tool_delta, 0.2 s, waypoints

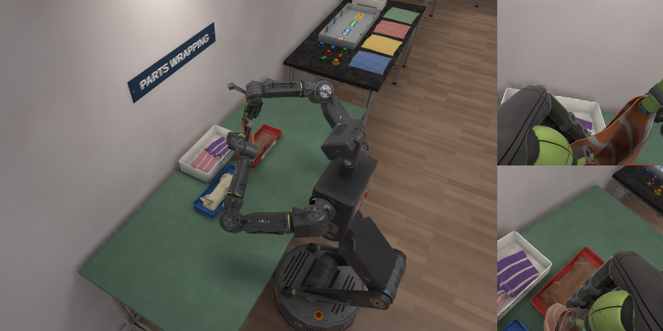R -27 1034 1286, -27 96 -7, 25 14 96, 0, tips 13 40 125, 22 51 126, 3 52 126, -13 46 122, -28 49 109. L -51 1115 1244, 31 54 79, 93 0 -36, 0, tips 14 -36 125, 21 -50 125, 4 -48 126, -12 -47 121, -27 -49 109. Base. Camera 1407, -1 73 69, 100 1 0

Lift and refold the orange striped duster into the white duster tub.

R501500499500500499500t504521492i498489496m501493496l500501500 L500500500500501499500t502478492i499511496m501506497r500500500l499500500 B500499500
